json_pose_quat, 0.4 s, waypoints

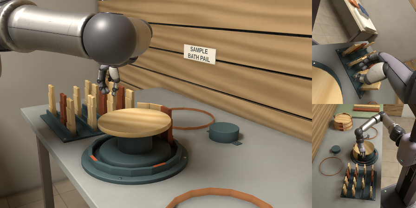R 332 -224 143, 2 6 -100, 17 98 6, 19, tips 12 23 104, 20 55 105, 5 55 105, -8 33 55. Base. Camera -395 -772 380, 84 46 -29, 48 -88 0
{"arm": {"position": [0.332, -0.224, 0.143], "rotation": [0.008, 0.085, 0.996, 0.028], "gripper": 0.019, "thumb": [0.012, 0.023, 0.104], "index": [0.020, 0.055, 0.105], "middle": [0.005, 0.055, 0.105], "ring": [-0.008, 0.033, 0.055]}, "base": [0.000, 0.000, 0.000]}

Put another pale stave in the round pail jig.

{"arm": {"position": [0.316, -0.174, 0.143], "rotation": [-0.002, -0.157, 0.987, 0.030], "gripper": 0.020, "ring": [-0.008, 0.033, 0.056]}}
